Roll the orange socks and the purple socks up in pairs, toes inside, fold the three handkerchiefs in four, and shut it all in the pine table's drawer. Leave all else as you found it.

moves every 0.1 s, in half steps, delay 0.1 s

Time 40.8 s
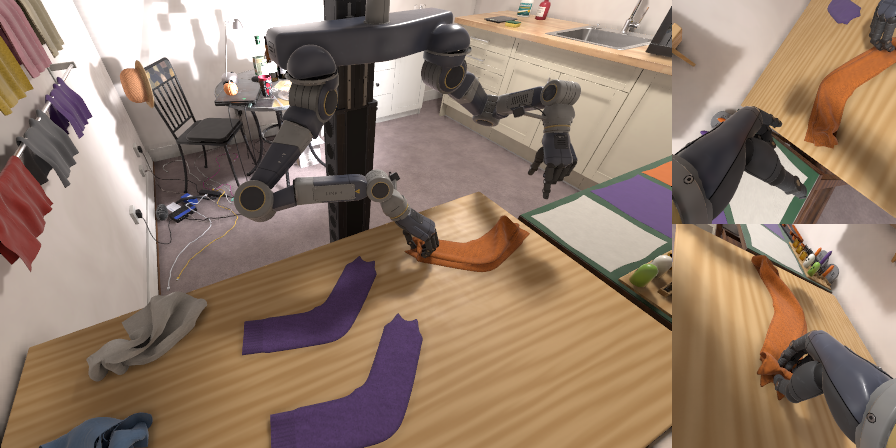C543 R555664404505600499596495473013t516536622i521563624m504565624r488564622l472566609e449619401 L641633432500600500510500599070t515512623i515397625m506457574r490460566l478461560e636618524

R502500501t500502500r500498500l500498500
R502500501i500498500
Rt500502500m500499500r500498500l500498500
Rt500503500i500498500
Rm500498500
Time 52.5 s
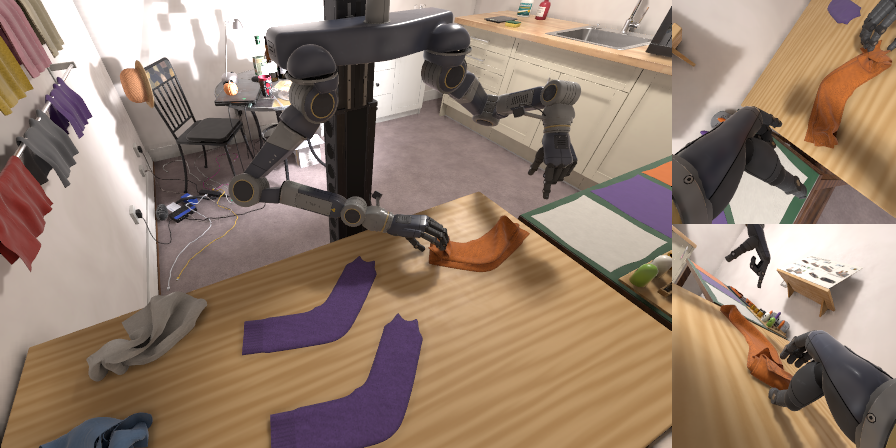C543 R564660401561577482574436479050t515515624i521580625m504580625r488580622l472582609e437629430 L641633432500600500510500599070t515512623i515397625m506457574r490460566l478461560e636618524

hold
hold
hold
R502502501t500503500i500499500m500499500r500498500l501498500
R504504500t501507500i500497500m500498500r500496500l501496500
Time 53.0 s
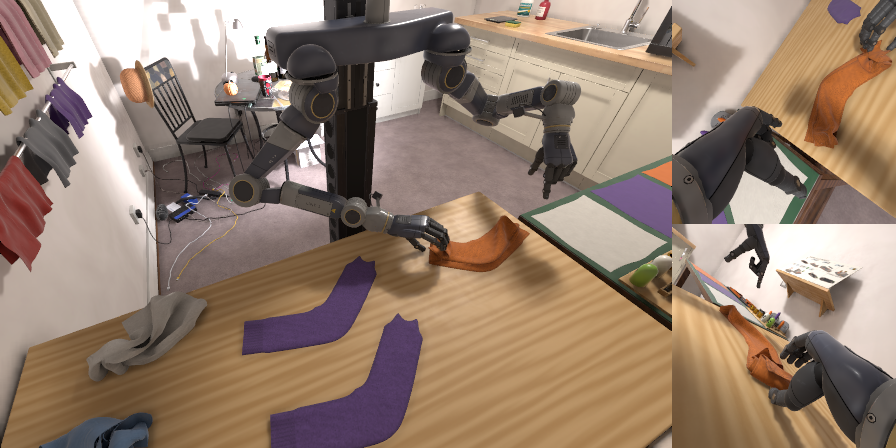C543 R564660401562576483574436479050t515515624i521580625m504580625r488580622l472582609e437630430 L641633432500600500510500599070t515512623i515397625m506457574r490460566l478461560e636618524

R505504498t500501500i500500501m501500500
R505504498t500504500i500498500m500498500r500495500l500495500
R504504500t500508499i500495500m500497500
R503506499t500507499i500495499r500497500l500497500
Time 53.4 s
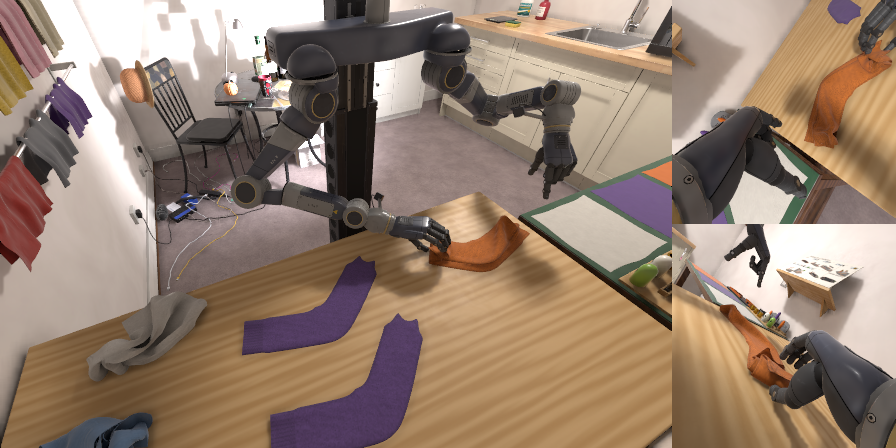C543 R566661401562576483573436479044t515519624i521578626m504579625r488576622l473578609e439631429 L641633432500600500510500599070t515512623i515397625m506457574r490460566l478461560e636618524

R503504499t501508498i500494499m500496499r500497500l500497500
R503502499t500504500m500497500r500496500l500496500
R503502499t500498501i500499500m500497500l500497500
R504502502t499498502i500498501m500496501r500496500l500496500
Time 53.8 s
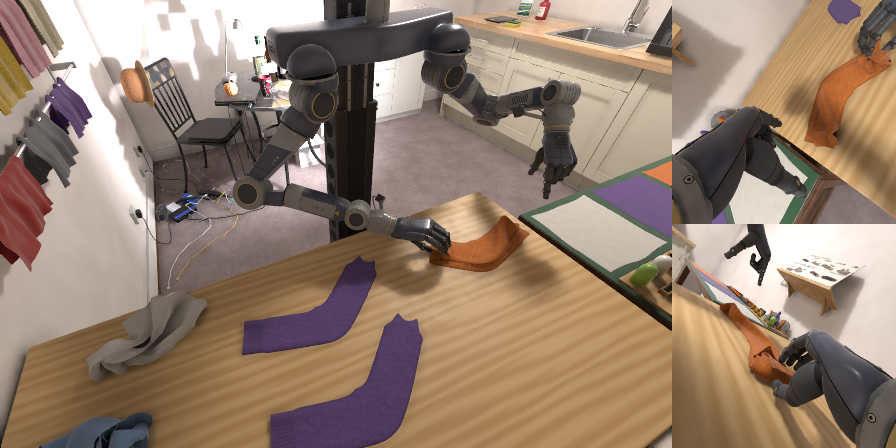C543 R566662400562577483574436479030t516528623i521571624m504574625r488571622l473573609e440631429 L641633432500600500510500599070t515512623i515397625m506457574r490460566l478461560e636618524

R504502502t499499501m500496500
R502504501t500502501i500497501m500495500r500496500l500496500
Ri500495500m500495500
R500504500t500498500i500497500m500498500r500497500l500497500
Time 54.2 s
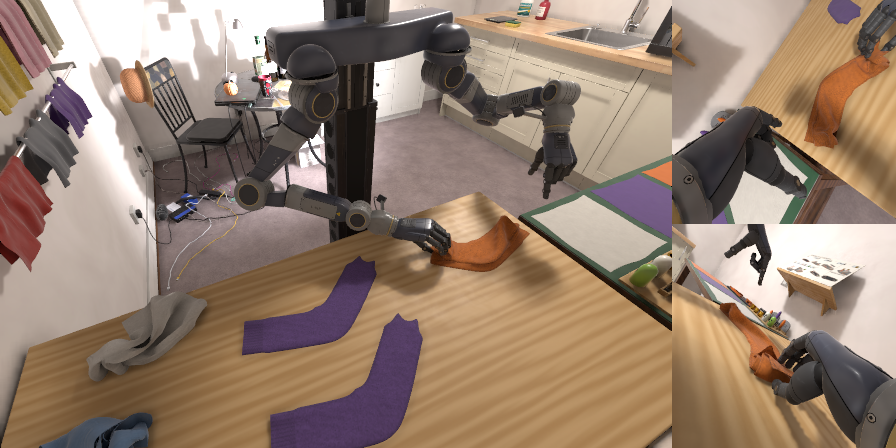C543 R567662400562576483574436479026t515529624i521570626m504569625r488567622l473569609e441632429 L641632432500600500510500599070t515512623i515397625m506457574r490460566l478461560e636618524

Rt500503499i500497499m500499499r500496500l500496500
R500502500t500507498i500495499m500498499r500496500l500496500
Rt501510497i500494498m500497499
R502498501t501508498i500496499
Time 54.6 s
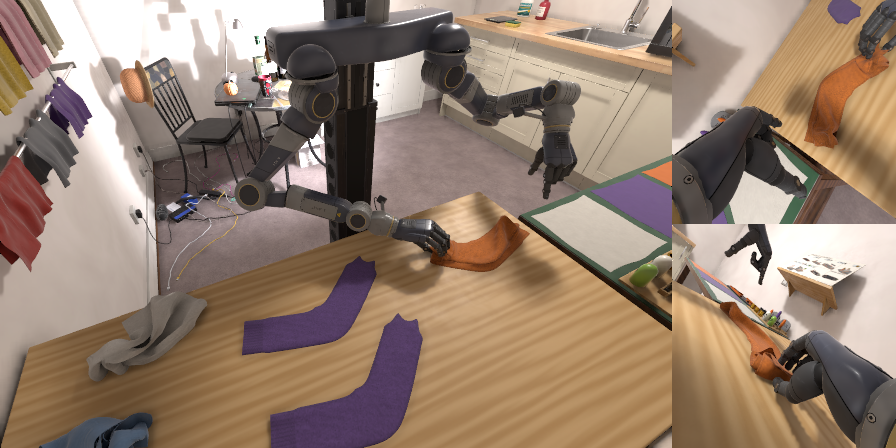C543 R567663400562577483574436479018t515533623i521565625m504566625r488563622l472565609e441632429 L641633432500600500510500599070t515512623i515397625m506457574r490460566l478461560e636618524

hold
Ri500499500
R497500501t500502500i500498500m500499500r500499500l500499500
hold
Rt500503500m500498500l500499500
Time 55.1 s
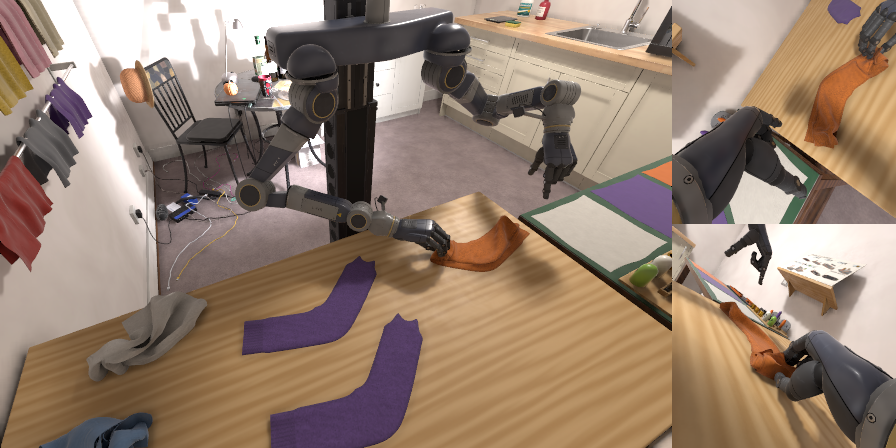C543 R568663400562576483574436479009t516539622i521562624m504564624r488561622l472563609e441632429 L641633432500600500510500599070t515512623i515397625m506457574r490460566l478461560e636618524

Rt500503499i500497499r500498500l500499500
Rt500504499m500498500l500498500
Rm500498500
hold
Ri500497500r500499500
Rl500499500
R496498500i500496499
R481498497500498504500t501504499m500498500r500499500
